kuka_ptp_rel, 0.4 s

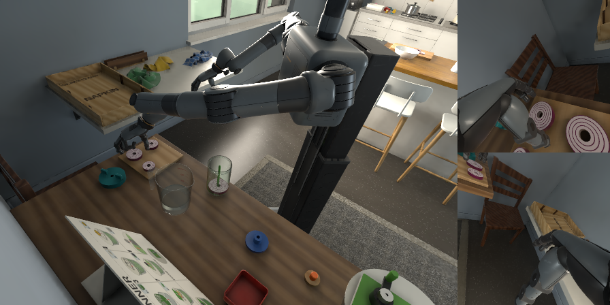R joints -46 83 4 121 38 -25 44, 403 -459 78, 0 0 -100, 100 0 0, 96, tips 17 -13 122, 29 106 123, 6 107 125, -18 107 121. L joints 78 17 -91 46 -123 51 -107, 689 -13 52, 0 0 -100, -99 -17 0, 80, tips 17 2 123, 28 -95 125, 6 -95 124, -13 -40 67. Torso joints 761. Base. Camera 436 794 747, -12 -75 -65, -99 8 10

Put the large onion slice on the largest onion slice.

L: PTP_REL {A1 -1.65, A2 -2.57, A3 -0.03, A4 -4.56, A5 -0.25, A6 -2.02, A7 -1.30}
